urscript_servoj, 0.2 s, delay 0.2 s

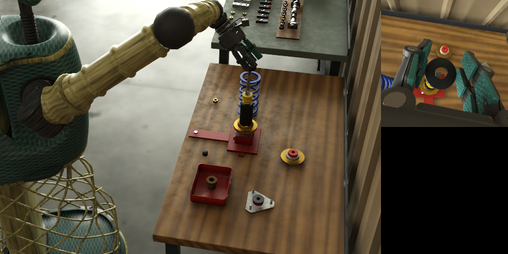R joints 130 14 58 103 -97 -81 115, 800 -3 381, 59 -39 -71, -55 -84 0, 49. Torso joints 578. Base. Camera 280 -1698 1490, 13 77 -63, 98 -17 0
servoj([2.2707, 0.2488, 1.0038, 1.7903, -1.7000, -1.4151, 2.0083])
rq_move(144)
set_torso([0.578])
set_base([0.000, 0.000, 0.0000])

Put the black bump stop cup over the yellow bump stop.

servoj([2.2631, 0.2437, 0.9942, 1.7936, -1.7072, -1.4066, 2.0210])
rq_move(169)
